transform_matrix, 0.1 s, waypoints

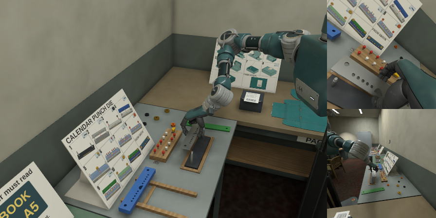R 421 -233 900, 1 1 -100, 88 -47 0, 39, tips 15 19 124, 24 73 125, 7 73 125, -10 43 56, -22 42 51. Base. Camera 676 831 1632, -10 -87 -49, -99 12 0
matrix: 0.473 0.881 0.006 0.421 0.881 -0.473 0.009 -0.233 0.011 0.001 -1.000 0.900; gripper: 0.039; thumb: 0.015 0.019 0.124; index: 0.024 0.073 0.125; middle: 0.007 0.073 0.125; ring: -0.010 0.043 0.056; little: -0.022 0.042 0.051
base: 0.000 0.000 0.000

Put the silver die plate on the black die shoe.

matrix: 0.463 0.886 -0.002 0.411 0.886 -0.463 0.016 -0.229 0.013 -0.009 -1.000 0.897; gripper: 0.025; thumb: 0.017 0.039 0.120; index: 0.022 0.062 0.123; middle: 0.006 0.064 0.123; ring: -0.010 0.044 0.055; little: -0.021 0.041 0.052
